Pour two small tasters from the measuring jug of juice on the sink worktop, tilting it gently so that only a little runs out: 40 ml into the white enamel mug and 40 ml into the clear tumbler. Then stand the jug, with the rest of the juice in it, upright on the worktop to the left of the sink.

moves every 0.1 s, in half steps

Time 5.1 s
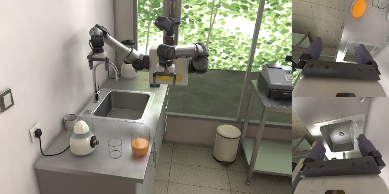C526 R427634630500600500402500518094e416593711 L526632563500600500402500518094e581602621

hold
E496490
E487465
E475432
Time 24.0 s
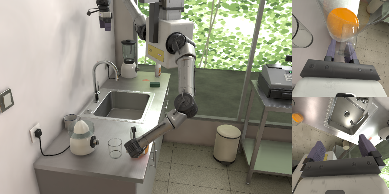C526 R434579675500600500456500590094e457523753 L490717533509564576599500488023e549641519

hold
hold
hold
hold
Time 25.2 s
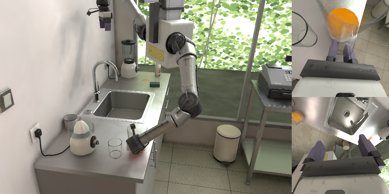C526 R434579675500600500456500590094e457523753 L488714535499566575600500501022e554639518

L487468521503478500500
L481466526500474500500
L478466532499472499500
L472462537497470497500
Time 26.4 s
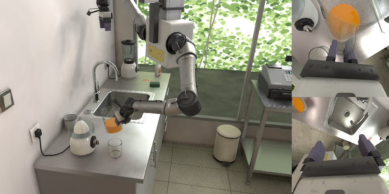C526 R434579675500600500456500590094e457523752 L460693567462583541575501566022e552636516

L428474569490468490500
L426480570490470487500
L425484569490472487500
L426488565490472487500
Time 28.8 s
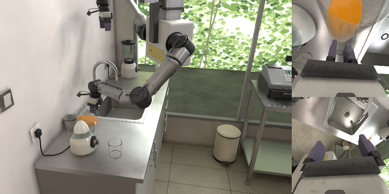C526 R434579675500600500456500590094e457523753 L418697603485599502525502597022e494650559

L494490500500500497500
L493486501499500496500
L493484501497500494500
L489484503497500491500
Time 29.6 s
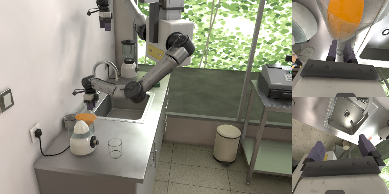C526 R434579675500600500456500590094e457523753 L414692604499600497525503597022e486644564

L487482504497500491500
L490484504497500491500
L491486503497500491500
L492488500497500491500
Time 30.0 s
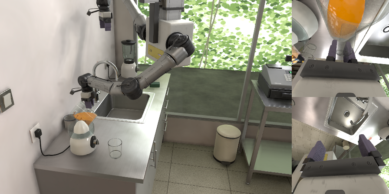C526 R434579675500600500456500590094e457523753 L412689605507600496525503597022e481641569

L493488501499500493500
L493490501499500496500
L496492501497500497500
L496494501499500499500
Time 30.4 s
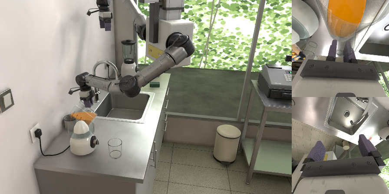C526 R434579675500600500456500590094e457523753 L411688605512599494525503597022e479638571

L496494501500500500500
L497494500500500500500
hold
hold
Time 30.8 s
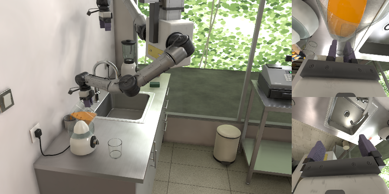C526 R434579675500600500456500590094e457523753 L411688605513599494525503597022e478638572

hold
hold
hold
L499496499500500500500
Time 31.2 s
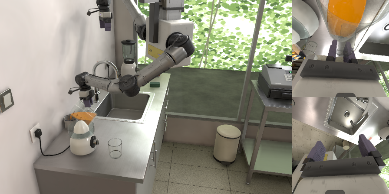C526 R434579675500600500456500590094e457523753 L411688605513599494525503597022e478638572

hold
L497496500500500500500
hold
L499496501500500500500
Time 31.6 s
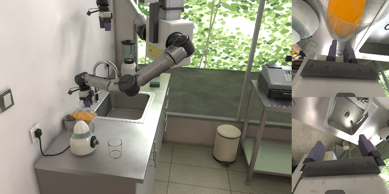C526 R434579675500600500456500590094e457523753 L411688605514599493525503597022e478637572

L499494501
hold
L497496500500500500500
L497496500
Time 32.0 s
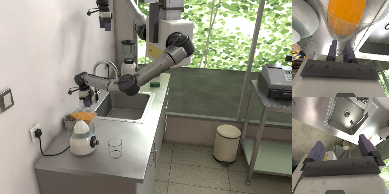C526 R434579675500600500456500590094e457523753 L411687605515599493525503597022e477637573

hold
hold
hold
L500498500501500501500
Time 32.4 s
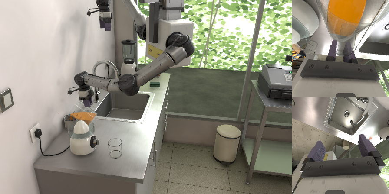C526 R434579675500600500456500590094e457523753 L411687605515599493525503597022e477637573

L501500499501500504500
L504502499501500507500
L504504499503500509500
L506506497504500510500
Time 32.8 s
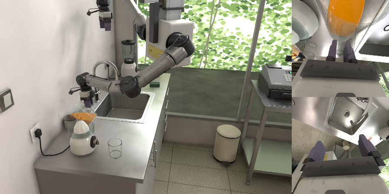C526 R434579675500600500456500590094e457523753 L412689605510599495525503597022e479639571

L507508496503500511500
L513510496504500513500e521514472
L517508495505500514500
L524506491504500516500
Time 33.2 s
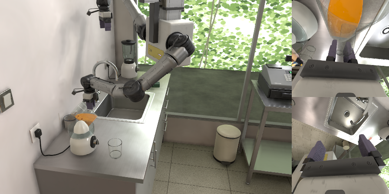C526 R434579675500600500456500590094e457523753 L415691604500600498525502597022e484642565

L534504490504500516500
L544504486505502514500
L551502479505502514500
L561500475505500514500
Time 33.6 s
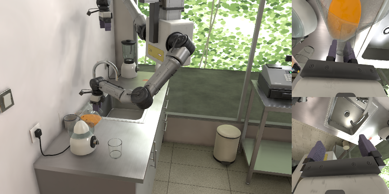C526 R434579675500600500456500590094e457523753 L425692600489599501526502597022e496648554

L569498473502498514500
L579498469504498513500
L583498465504500510500
L589496460503498509500
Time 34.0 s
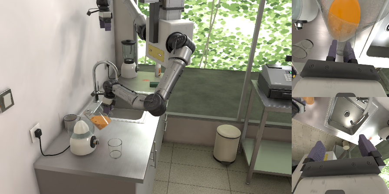C526 R434579675500600500456500590094e457523753 L443692593480598503524502597022e513652542

L590494458503496509500
L592494454503496506500e591488441
L593494450501494504500e592480443
L590494447500494503500
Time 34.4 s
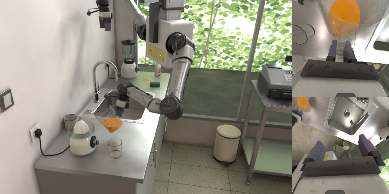C526 R434579675500600500456500590094e457523753 L463691583476597503520502598022e533650529

L591496444499492501500
L586498440500492500500
L582498438500490500500
L577500435500490500500
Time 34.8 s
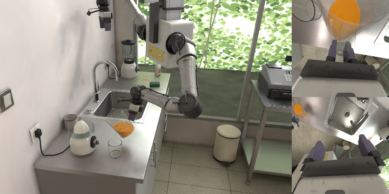C526 R434579675500600500456500590094e457523753 L482691570477597502514502599022e554642520

L572502434500490500500
L564506434500490500500
L555506436499490501500
L547508439499490501500
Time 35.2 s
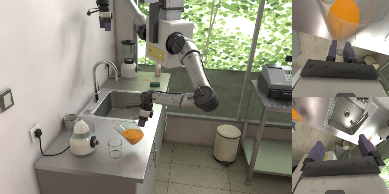C526 R434579675500600500456500590094e457523753 L496693556477597500507502600022e571629514

L540508443500490500500
L531508448500492500500
L522506454500494500500
L515506464500494500500
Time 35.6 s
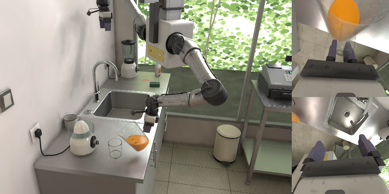C526 R434579675500600500456500590094e457523753 L502695545478598499501501600022e579619511

L508504470499494501500
L503502480
L502500487
hold
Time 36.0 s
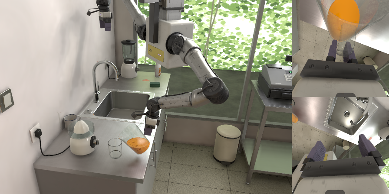C526 R434579675500600500456500590094e457523753 L503696541478598498499502600022e580617511

L501498499
hold
hold
hold
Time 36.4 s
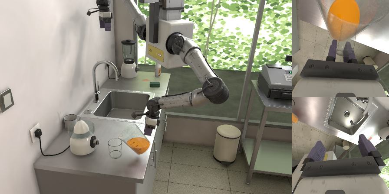C526 R434579675500600500456500590094e457523753 L503697541478598498499502600022e580617511

hold
hold
L499496499500500500500
L499494499
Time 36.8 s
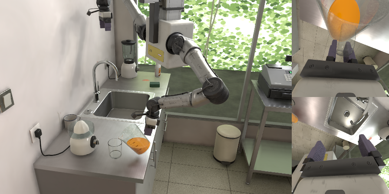C526 R434579675500600500456500590094e457523753 L503696541479598498499502600022e580617511

L497492500500500497500
L497488500499500496500
L493486498500500494500
L492484500500500492500
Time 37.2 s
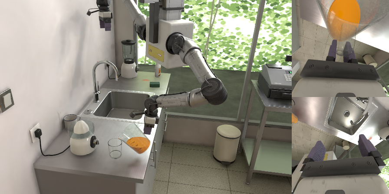C526 R434579675500600500456500590094e457523753 L502695541485599498499502600022e579618511

L489480500500498489500
L486478500500500489500
L484478498499500487500
L484478498499500487500
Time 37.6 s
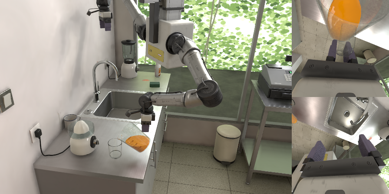C526 R434579675500600500456500590094e457523753 L500691541496600498499502600022e574621510

L483478500499500487500e468508498
L486480500500500486500
L486482500500500489500
L489484500500500489500
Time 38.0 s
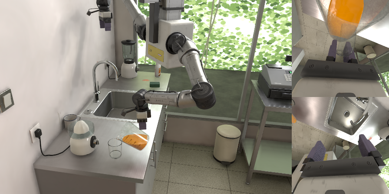C526 R434579675500600500456500590094e457523753 L497687541507600498499502600022e567623510

L492484500499500490500
L492486500500500492500
L493490501502500493500
L493492498499500496500
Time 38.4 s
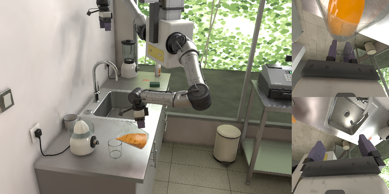C526 R434579675500600500456500590094e457523753 L495685541515599498499502600022e563625510

L496492498497500497500
L497494500500500497500
hold
hold
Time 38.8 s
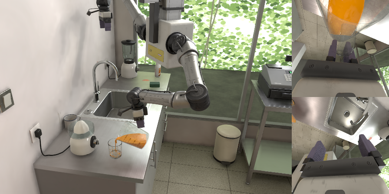C526 R434579675500600500456500590094e457523753 L495684541517599498499502600022e561626510

hold
L499496499500500500500
hold
hold
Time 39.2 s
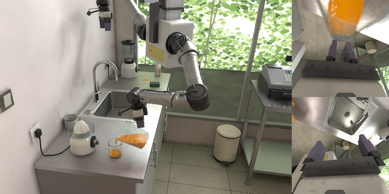C526 R434579675500600500456500590094e457523753 L495684541517598498499502600022e561626510

L500496500500500500500
hold
L497496500
L497496500500500500500
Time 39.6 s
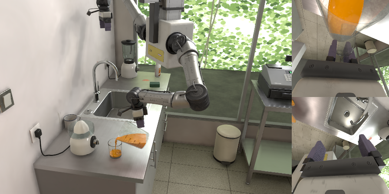C526 R434579675500600500456500590094e457523753 L495684541518598498499502600022e560626511

hold
L499496499500500500500
hold
L497496500500500500500
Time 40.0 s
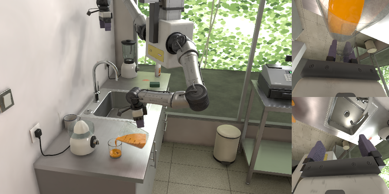C526 R434579675500600500456500590094e457523753 L494684541519598498499502600022e560626511

hold
hold
hold
L501498499500500503500
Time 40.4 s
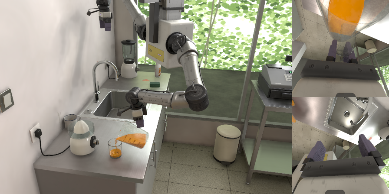C526 R434579675500600500456500590094e457523753 L494684541519598498499502600022e560626511

L503500500498500504500
L506502500500500506500
L506504500500500508500
L509506497500500511500
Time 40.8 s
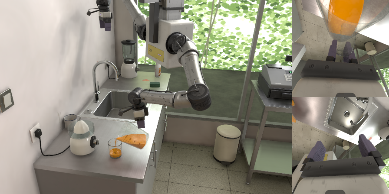C526 R434579675500600500456500590094e457523753 L496685541513599497499503600022e562625510

L508508500501500513500
L510508502501500516500
L511510506500500517500
L512512510499500523500
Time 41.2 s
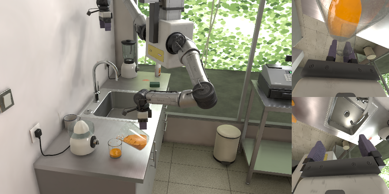C526 R434579675500600500456500590094e457523753 L498688542501600497499503600022e568623510

L512512516501498527500
L515514522501498530500
L515518527501498533500
L513520534501498535500
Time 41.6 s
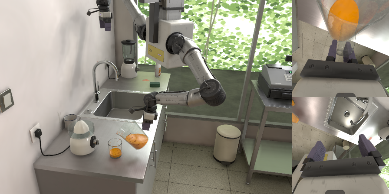C526 R434579675500600500456500590094e457523753 L501692548477597497497502600022e577620511

L512522538499498537500
L510528543499498537500
L509532547501498535500
L506536547501498535500
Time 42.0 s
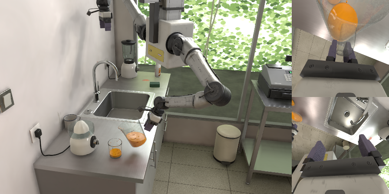C526 R434579675500600500456500590094e457523753 L503699557451587496495501600022e584623515

L503538544501496535500
L502542542499496534500
L502544540498496530500
L501542535499496525500
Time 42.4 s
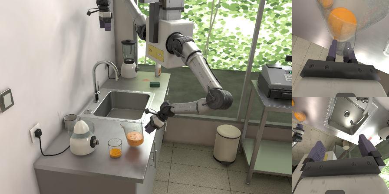C526 R434579675500600500456500590094e457523753 L503709566433574494491500600022e591635524

L499538528498498521500e519546543
L498532521498498518500e513536537
L500526517498498513500
L501518510500498508500
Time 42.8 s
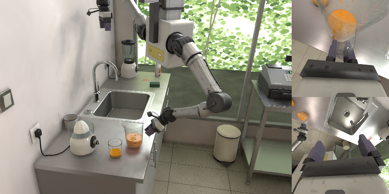C526 R434579675500600500456500590094e457523753 L503716571425566492490500599022e594643532

L500512506500498506500
hold
L499500501500500503500
hold
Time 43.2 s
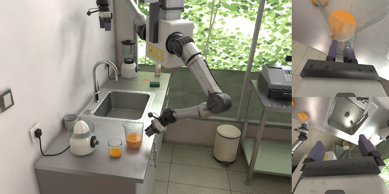C526 R434579675500600500456500590094e457523753 L503717571424564492489500599022e595645534

hold
L500500500500500500514
hold
hold
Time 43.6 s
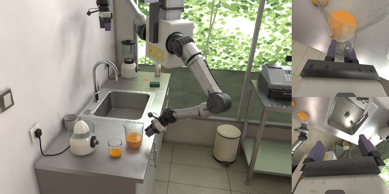C526 R434579675500600500456500590094e457523753 L503717571424564492489500599030e595645534

hold
hold
hold
hold
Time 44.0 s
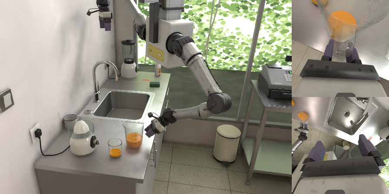C526 R434579675500600500456500590094e457523753 L503717571424564492489500599036e595645534

hold
L508492500500500500540
L521482502500500500540
L535472502500500500540
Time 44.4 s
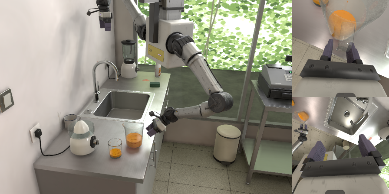C526 R434579675500600500456500590094e457523753 L505715572424565492489500599039e596643534

L542464504500500500540
L545460504500500500540
L544462505500500500536
L535470505
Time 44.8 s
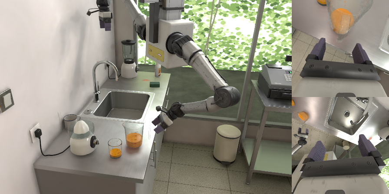C526 R434579675500600500456500590094e457523753 L516706573424565492489500599081e602634531

L525478503
L513488502
hold
hold
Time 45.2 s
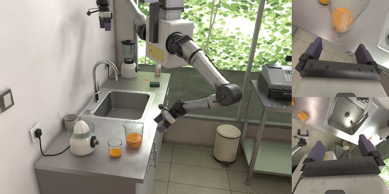C526 R434579675500600500456500590094e457523753 L518704573424565492489500599094e603631529

hold
hold
hold
hold
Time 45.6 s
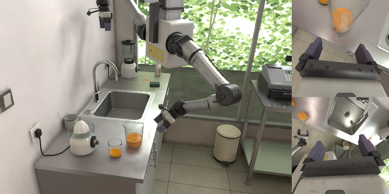C526 R434579675500600500456500590094e457523753 L518704573424565492489500599094e603631529

hold
hold
hold
hold
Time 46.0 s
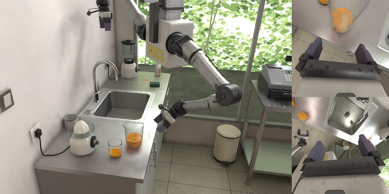C526 R434579675500600500456500590094e457523753 L518704573424565492489500599094e603631529

hold
hold
hold
